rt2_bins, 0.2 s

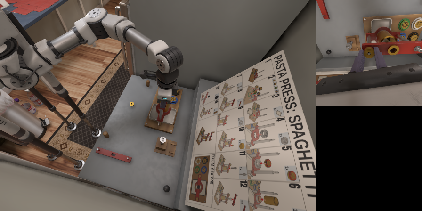R 788 99 240, 0 0 -100, -18 98 0, 26. Camera 834 -251 753, -10 54 -84, 96 27 6

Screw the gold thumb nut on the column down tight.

0 128 128 128 128 128 48 218
